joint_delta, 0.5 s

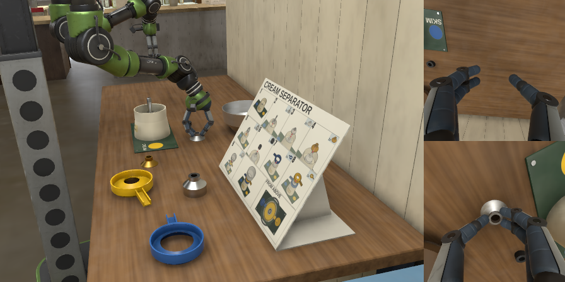R joints -22 -9 84 -35 -57 -111, 402 -140 27, -6 4 -100, -84 53 7, 18, tips 0 -17 145, 12 18 147, -12 17 146. L joints 6 -10 119 -38 -94 -115, 401 321 232, 0 0 -100, 19 98 0, 50, tips 0 34 145, 12 -32 147, -12 -32 147. Torso joints 814. Base. Camera -115 -1362 545, 39 84 -39, 90 -44 -4

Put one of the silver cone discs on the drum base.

R492463636542435407483t500506498i500495498m500496499 L500499502500500500501t500500500i500499500m500499500 B500500500
